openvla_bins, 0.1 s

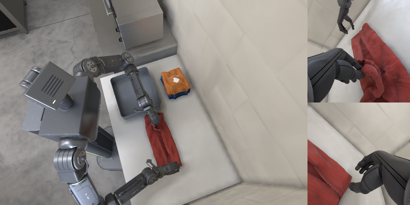R 120 393 1064, 38 26 89, 87 -43 -24, 32, tips 13 17 105, 18 61 105, 3 61 105, -11 62 102, -23 64 92. L 10 135 1160, 22 33 92, -45 -80 39, 0, tips 12 -36 105, 18 -43 106, 2 -39 106, -11 -38 103, -23 -40 92. Base. Camera 1208, -5 -40 -92

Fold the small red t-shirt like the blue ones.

128 128 128 128 128 128 102 128 128 128 128 128 128 128 128 128 128 128 128 128 128 128 123 129 129 129 134 121 0 128 128 128 128 128 128 128 128 128 128 128 128 128 128 128 128 128 128
